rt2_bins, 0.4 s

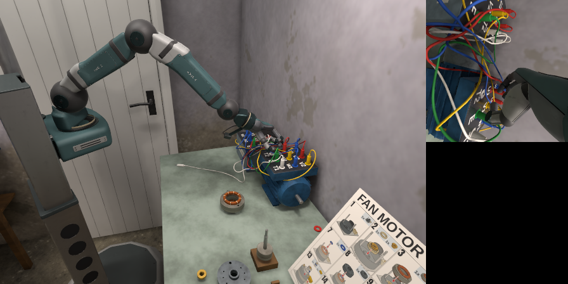R 571 -526 182, 1 -79 -61, 99 8 -8, 16, tips 17 25 106, 17 69 108, 6 44 74. Base. Camera -112 -967 657, 56 67 -49, 75 -66 -3

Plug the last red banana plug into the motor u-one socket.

0 149 128 144 136 100 116 212 128 128 128 128 128 127 128 128 128 128 128 128
